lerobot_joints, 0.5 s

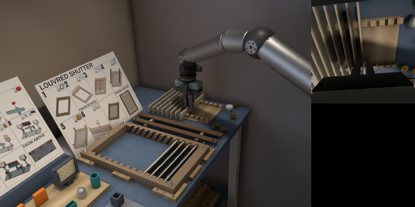R joints 18 59 -3 56 3 65 69, 689 -226 841, 0 0 -100, -100 0 0, 14. Torso joints 474. Base. Camera 118 818 1459, 52 -72 -45, -83 -55 -8
{"j1.pos": 17.6, "j2.pos": 59.5, "j3.pos": -3.4, "j4.pos": 55.9, "j5.pos": 3.2, "j6.pos": 64.9, "j7.pos": 69.4, "grip.pos": 12, "t1.pos": 473.6, "forward.pos": 0.0, "left.pos": 0.0, "turn_left.pos": 0.0}

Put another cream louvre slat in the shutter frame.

{"j1.pos": 17.7, "j2.pos": 59.4, "j3.pos": -3.4, "j4.pos": 56.0, "j5.pos": 3.2, "j6.pos": 64.8, "j7.pos": 69.4, "grip.pos": 0, "t1.pos": 473.6, "forward.pos": 0.0, "left.pos": 0.0, "turn_left.pos": 0.0}
